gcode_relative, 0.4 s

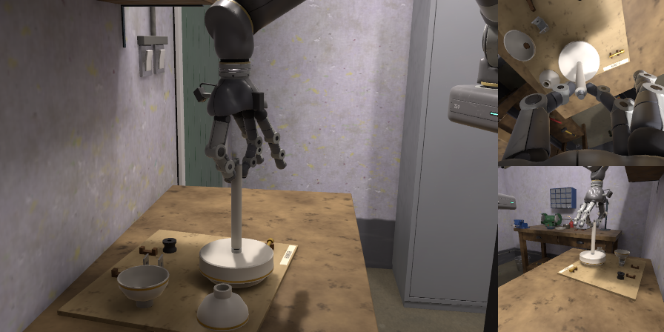R 659 -1 239, -3 -2 -100, -82 -58 3, 15, tips 0 -21 175, 30 100 175, 0 17 178, -30 99 175. Camera 856 937 482, -22 -94 -24, -97 23 1

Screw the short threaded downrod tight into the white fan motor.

G91 G1 X0.3 Y0.8 Z-0.2 A0.1 B0.0 C-49.1 S0.3
